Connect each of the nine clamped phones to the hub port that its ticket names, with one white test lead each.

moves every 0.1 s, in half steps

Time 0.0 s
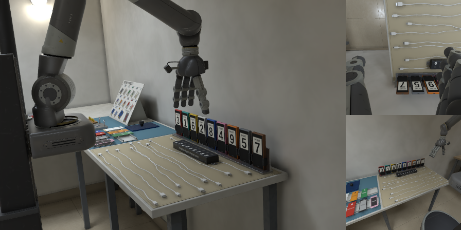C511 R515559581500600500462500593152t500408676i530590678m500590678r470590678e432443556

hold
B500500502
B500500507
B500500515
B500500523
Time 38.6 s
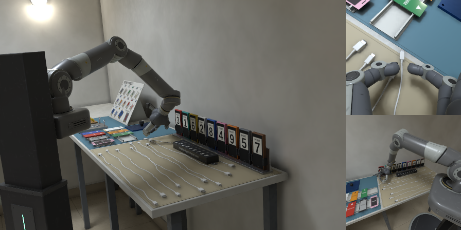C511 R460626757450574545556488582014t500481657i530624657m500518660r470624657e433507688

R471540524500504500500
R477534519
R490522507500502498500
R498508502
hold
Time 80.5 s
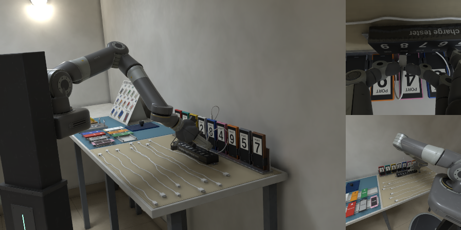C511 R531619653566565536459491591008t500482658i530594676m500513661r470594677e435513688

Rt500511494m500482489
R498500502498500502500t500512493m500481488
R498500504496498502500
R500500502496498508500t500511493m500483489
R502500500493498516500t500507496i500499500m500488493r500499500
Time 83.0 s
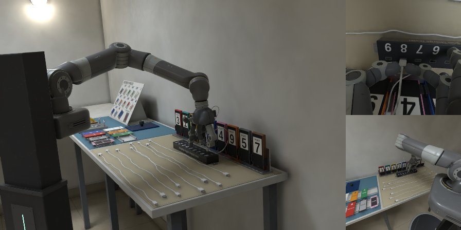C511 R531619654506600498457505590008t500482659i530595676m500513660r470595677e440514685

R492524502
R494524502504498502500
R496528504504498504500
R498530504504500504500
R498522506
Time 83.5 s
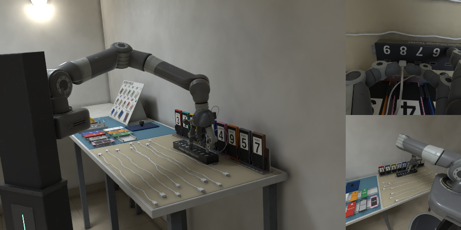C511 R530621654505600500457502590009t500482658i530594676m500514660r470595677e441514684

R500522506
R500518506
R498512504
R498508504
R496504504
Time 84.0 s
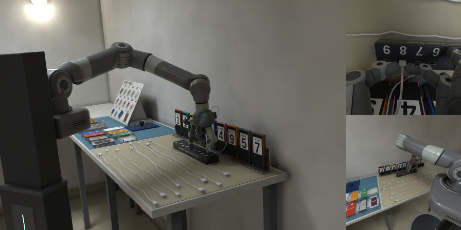C511 R530621654504600500457502590008t500482658i530594676m500513660r470595677e441514684

hold
hold
R496500504t500513492m500480487e498504504
R498498504t500505498m500493497
R498494504t500499500m500501500
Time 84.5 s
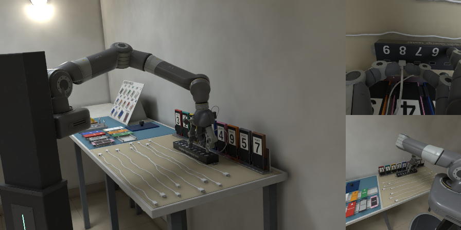C511 R530621654504600500457502590008t500481659i530594676m500513661r470595677e441514684

R498486502t500498500m500503500
R498474502t500496499m500505500
R498466500t500497499i500506497m500505500r500505497
R498454500t500500499i500516491r500517491
R498440500i500517491r500517491
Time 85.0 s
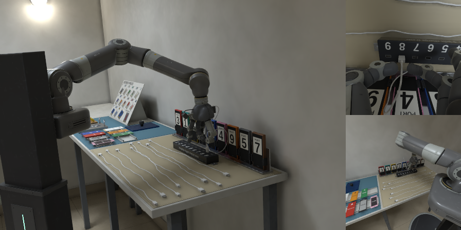C511 R530615655504600501457501590015t500478658i530597675m500517660r470597675e439509684

R498426500i500516490r500516490
R498418500i500514490r500511491
R498412500i500513490r500509493e484456491
R498410498r500509492e482458491
R492424496r500506495
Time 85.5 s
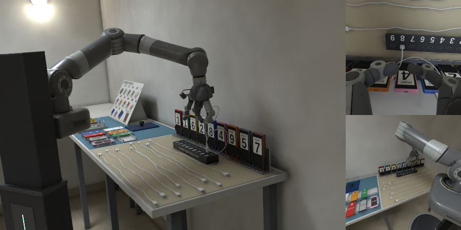C511 R529590655505600501457501590015t500479658i530623659m500518660r470621660e434497682

R486444493r500504497
R486464493i500501499
R488480495
R494492496
Rr500501499
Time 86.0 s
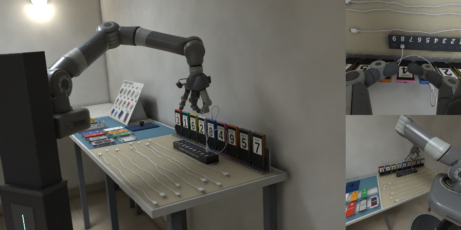C511 R526581653504600501457501590015t500479658i530624657m500518660r470623658e431491681

Rr500502498
hold
R496500502
R475496511
R453494524502502502500
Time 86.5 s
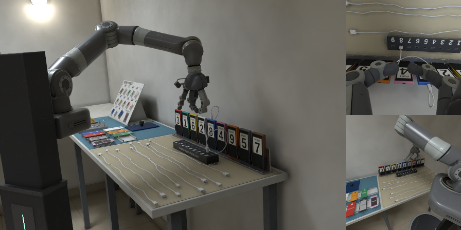C511 R524581654504600501457501590015t500479658i530624657m500518660r470623659e429490682

R435504549508512508500r500503497
R430516568515524517500
R440522571519530525500
R450522565521532527500e513486483
R457522562521534527500e519490483
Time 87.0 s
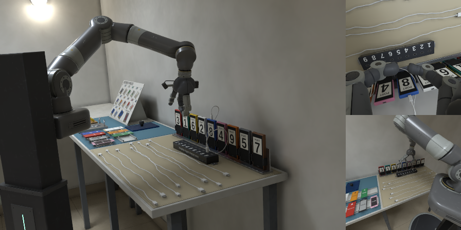C511 R506585673488598517482481596015t500480658i530624657m500518660r470622659e423484682

R456524566520534529500e521490481
R456526568520534529500
R456528568518534531500
R454530572514536531500
R454532574512536529500
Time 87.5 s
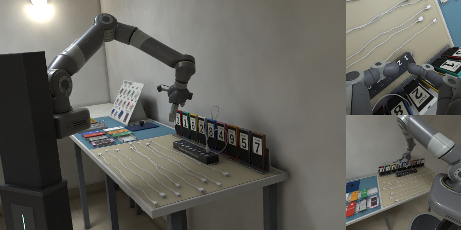C511 R493593692472588538521467592015t500480658i530624657m500518660r470622659e427482678

R454534576510536529500
R454534576508538528500e504510506
R454536578507540526500e495512512
R452540580505540526500e491512514
R450542579501540524500
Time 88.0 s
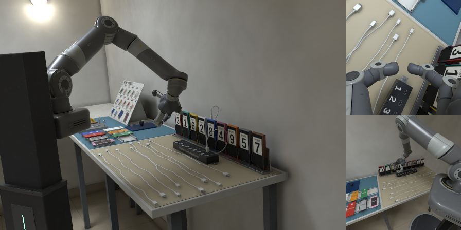C511 R480603715468577555561473574015t500480658i530624657m500518660r470622659e427485680

R452544582499542522500
R449548583499542520500
R452552582499540518500
R456554576499528512500e472530533
R465554562500514506500
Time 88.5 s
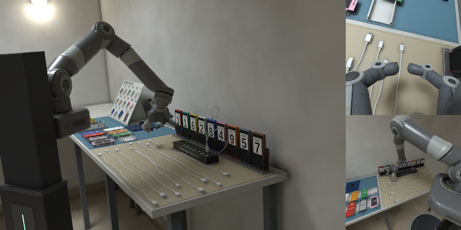C511 R468616737475574563585486551015t500480658i530624657m500518660r470622659e421490687

R476548543500506502500
R489538521
R496520506500500498500
hold
hold
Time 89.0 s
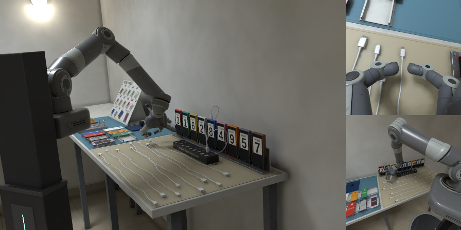C511 R465623741476574563586486549015t500480658i530624657m500518660r470622659e420496690

hold
R498506508
R495514518
R488530531500502500500
R486544537
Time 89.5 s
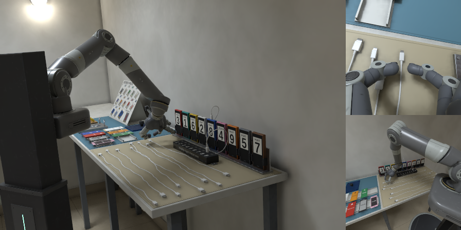C511 R463628746476574563586486549015t500480658i530624657m500518660r470622659e419499692

R488538529e493534516
R495526514e493524512
R498516504
R498512502
R500508502
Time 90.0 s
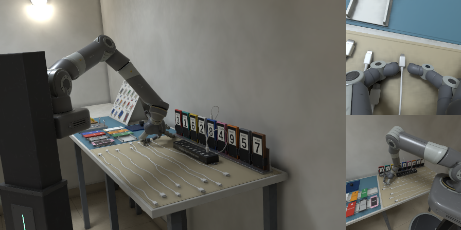C511 R462634749476574563586486549015t500480657i530624657m500518660r470622659e419505694

hold
R500504500t500500501
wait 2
Rt500504501m500495500r500502498
hold
Rt500504501m500495500
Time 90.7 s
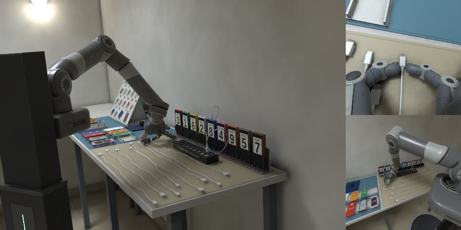C511 R462634749476574563586486549008t500483657i530624657m500514660r470621660e419505694

Rt500503501m500494500r500503497
Rt500503501m500495500
Rt500500499m500497498
Rt500504496i500495504m500490493r500501499
Rt500509494i500493506m500484489r500497503
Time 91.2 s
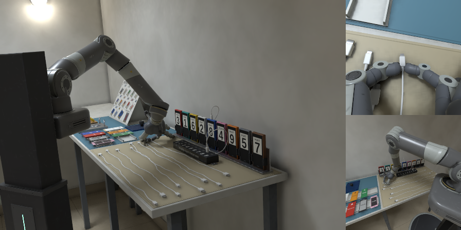C511 R462634750476574563586486548005t500484657i530622659m500512660r470620661e419505694

R500502500t500511494i500492506m500482488r500493505
R500496500i500492506m500481488r500492506
R500488500t500512494i500492506r500492506
R498478500t500512493i500492505m500482489r500492506
R498468498t500511493i500492505m500484490r500492505
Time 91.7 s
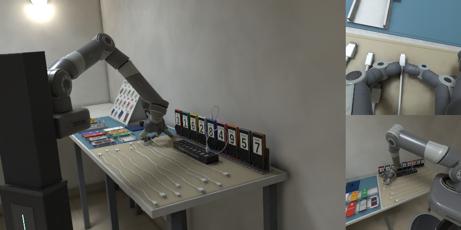C511 R462630750477574563586486548004t500483658i530610668m500511660r470611668e418503694

R500462498t500508495i500492505m500490494r500492505
R500468500t500506496i500492505m500492496r500493504
Ri500492505r500493504
Ri500491504
Ri500493503r500496502
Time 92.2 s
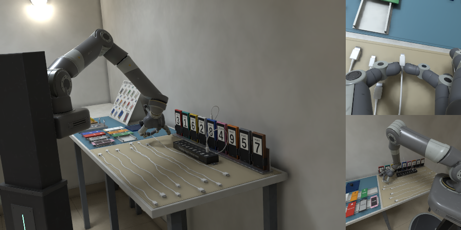C511 R462625749476574563586486548004t500483658i530597675m500511660r470601674e417498692

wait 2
Ri500499501r500498501
hold
R500498500
R502486498
R506466496e490480493
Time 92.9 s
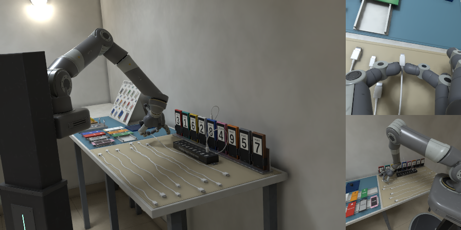C511 R463623749476574563586486548004t500483658i530595676m500511660r470598675e417497692

R515444491502496494500e487468489
R525430485505490488500
R535426478507482478500
R541432474510476468500t500507496r500499500
R543440474510476462500t500508495m500490494
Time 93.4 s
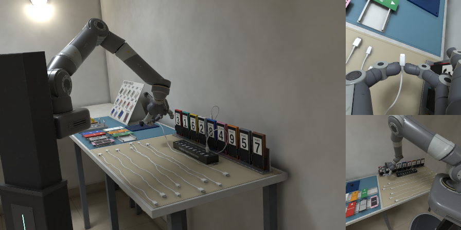C511 R471605744482574565573466559004t500483658i530595676m500511660r470597676e414486687

R544444472508476458500t500509494m500488493r500499500e474472491
R546448472504478458500t500511493m500485491r500498501e468478496
R546452472500482458500t500512492m500484490
R546456470498484456500t500513492m500482489
R544458470494484456500
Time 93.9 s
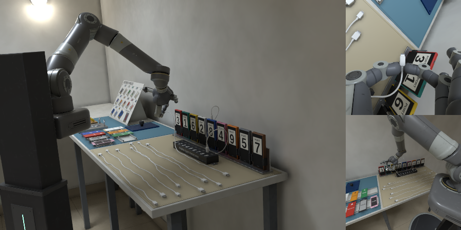C511 R484591736501577564541441570004t500484658i530595676m500511660r470595676e406479685

R544462472490484455500
R543464476488486455500t500513491e449502511
R541468476484488455500e445510517
R537472476482488457500e447514519
R537476476480488457500e449522519
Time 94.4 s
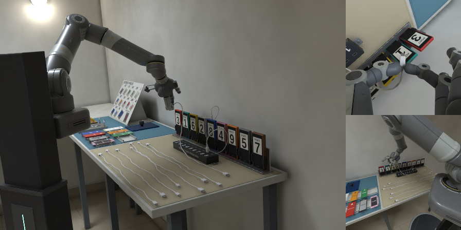C511 R496582728525580555506442581004t500484658i530595676m500511661r470595677e393480688

R539478476480488459500e451528521
R537478478478488459500e453536526
R537480480476486459500e454542528
R535484480474486461500e459548526
R537488478474486461500e463556526
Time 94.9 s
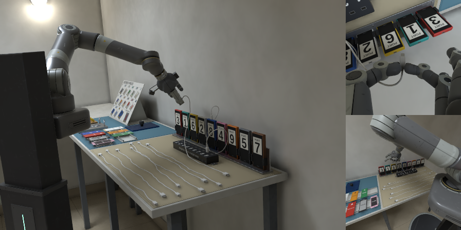C511 R507576722548577542475466591004t500484658i530595676m500511661r470595677e381489695

R537488476476486461500e466562528
R537490476474486463500e473564527
R550496469474484465500e493572528
R566504459476484467500e521576527
R572522456485490477500e547564521
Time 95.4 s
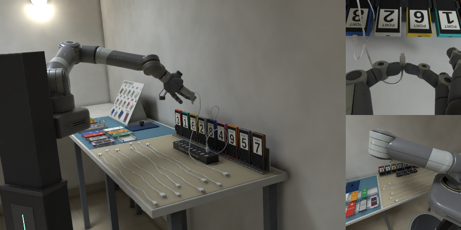C511 R522575712566567534456499590004t500484658i530595676m500511661r470595677e379507702

R564544461e561548513
R544552472500500498500e552540509
R521548485e526536507
R506536496m500482489
R500522500t500509494i500499500m500487493r500499500
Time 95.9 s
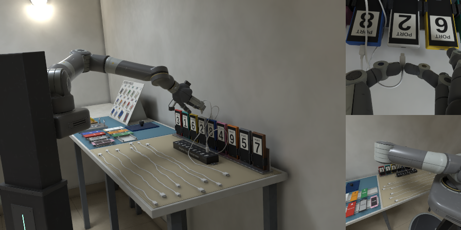C511 R530587707567566534455500589004t500484658i530595676m500511661r470595677e390518704

R500512498t500506496i500498501m500492496r500498500
Ri500499500r500499500
hold
Ri500501500r500501500
R500500500
R500502500502498502500
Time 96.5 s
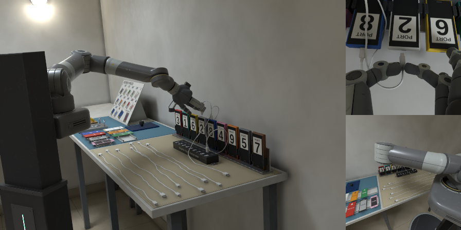C511 R530588707567566534455500589004t500484658i530594677m500512661r470594677e390519704

R502502500504494502500
R504502500506492504500
R502504500508490504500
R500504502
R500506500
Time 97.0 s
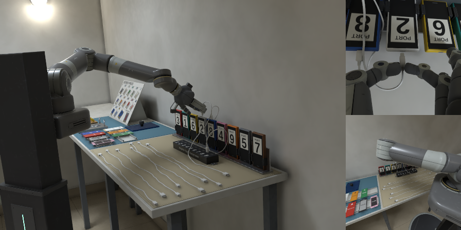C511 R530589707563566541450495586004t500484658i530594677m500512661r470594677e395516704

R498506502
R500506500
R500504498
hold
hold
